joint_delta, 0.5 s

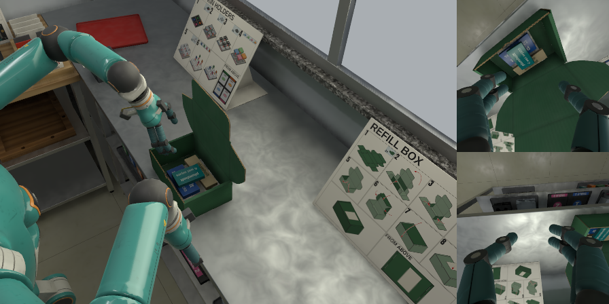R joints 149 101 -113 132 97 -72 -32, 434 -285 177, 27 5 -96, 0 100 5, 50, tips 0 -34 145, 12 34 146, -12 33 147. L joints 121 50 -71 103 82 -89 -48, 551 34 200, 38 -5 -93, 57 80 19, 85, tips 0 52 146, 12 -51 147, -12 -49 147. Torso joints 389. Base. Camera 262 -719 948, 37 59 -72, 85 -53 0

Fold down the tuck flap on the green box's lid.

R434285506444411693698484t500512499i500491499m500490499 L580528518482458547097473t500487500i500518500m500514500 B500500500
